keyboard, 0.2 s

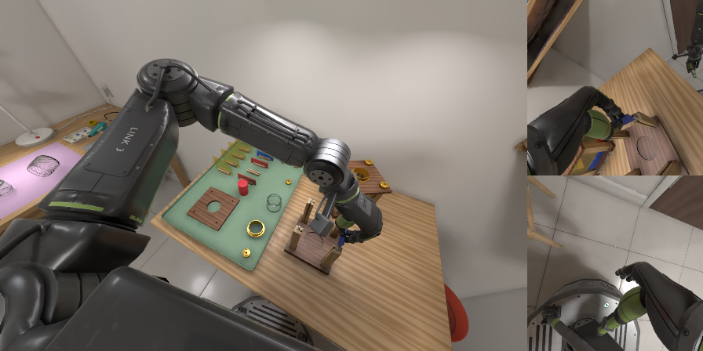R 267 979 -258, -37 77 52, 51 64 -57, 96, tips 15 -12 123, 21 106 124, 4 106 125, -13 107 122, -28 104 102. L 197 405 176, 0 100 8, -92 -3 39, 0, tips 15 -39 124, 25 -51 125, 7 -53 125, -10 -43 56, -22 -42 51. Base. Head 19 48. Camera 1424, 0 74 67, 100 0 0

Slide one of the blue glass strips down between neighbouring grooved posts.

L> a1 w1 k1 q3
